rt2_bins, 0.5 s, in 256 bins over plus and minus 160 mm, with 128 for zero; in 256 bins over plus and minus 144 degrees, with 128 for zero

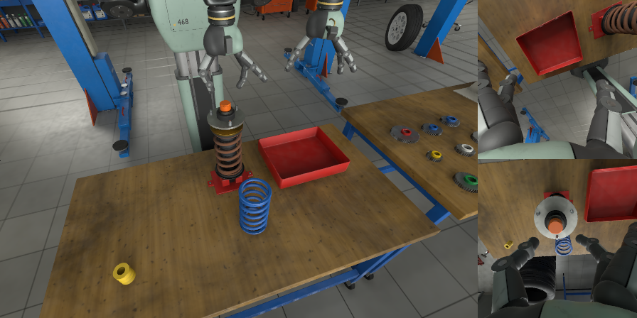R 447 3 404, 0 0 -100, 0 100 0, 60, tips 0 -40 145, 23 103 129, 0 38 147, -23 103 129. L 443 275 410, -1 0 -100, -44 -90 0, 126, tips 0 76 145, 23 -102 129, 0 -74 147, -23 -102 129. Base. Camera 990 -126 686, -67 20 -72, 30 95 -2

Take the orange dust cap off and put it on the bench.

0 126 126 98 128 128 128 165 128 134 128 128 128 128 128 121 128 128 128 128 128 128 128 128 128 128 47 128 116 128 128 128 128 128 141 128 128 128 128 128 128 128
